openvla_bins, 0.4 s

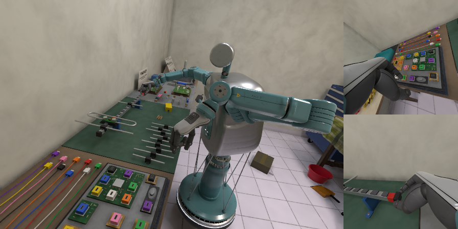R -234 -176 1465, -25 87 -43, -97 -20 14, 9, tips 13 30 124, 15 63 125, 7 45 62. L 30 115 600, -14 89 43, 83 -14 54, 21, tips 15 -22 124, 15 -72 125, 7 -43 74. Base. Camera 1376, 14 -89 -44

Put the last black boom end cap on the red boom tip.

129 126 131 128 128 128 0 126 108 139 124 147 139 128 129 127 128 128 128 128 128 128 55 128 128 128 128 128 128 128 128 128 128 128 128
